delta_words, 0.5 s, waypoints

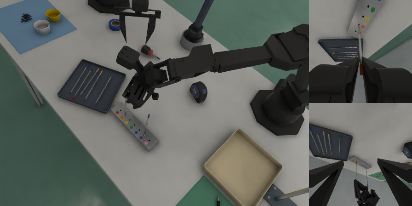R 11 549 602, 3 84 -54, 100 1 6, 66. L -13 571 386, -57 81 15, -35 -8 -93, 4. Camera 713, 11 84 53, 99 -14 0

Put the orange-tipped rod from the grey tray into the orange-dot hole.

R down 1 tipaway 0 L right 2 away 2 tipaway 2 cw 34 tipleft 1 close 4
